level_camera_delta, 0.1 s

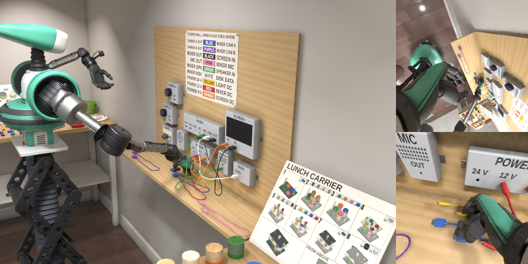R -74 717 1816, -19 85 48, 92 -1 39, 9, tips 18 30 106, 18 64 108, 7 43 74, -10 40 66, -22 39 59. L -460 329 2111, 78 21 -59, 5 -96 -27, 20, tips 15 -29 124, 21 -64 125, 4 -65 125, -12 -65 122, -28 -67 109. Base. Camera 737, 0 28 96, 100 -1 0

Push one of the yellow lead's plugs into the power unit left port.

R511510504500500500499t500500500i500500500m500500500r500500499l500500499 L500500500500500500501t500500500i500500500m500500500r500500500l500500500 B500500500
